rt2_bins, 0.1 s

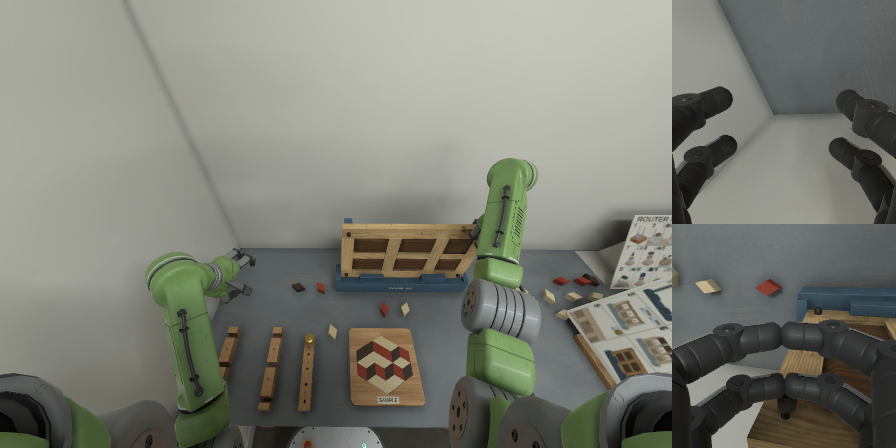R 552 -463 297, -3 -25 -97, 1 97 -25, 0, tips 18 -7 130, 18 5 131, -18 6 131, -18 -6 131. L 470 269 280, 57 -1 -82, -75 41 -52, 66, tips 19 41 146, 18 -41 147, -18 -41 146, -18 41 146. Base. Head 0 45. Camera 114 -1 837, 71 0 -71, 0 -100 0

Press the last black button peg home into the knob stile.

0 130 127 128 128 128 128 255 128 128 128 128 128 128 128 128 128 128 128 128 128 128 128 128 128 128 122 128 128 128 128 128 128 128 128 128 128 128 128 128 128 128 128 128
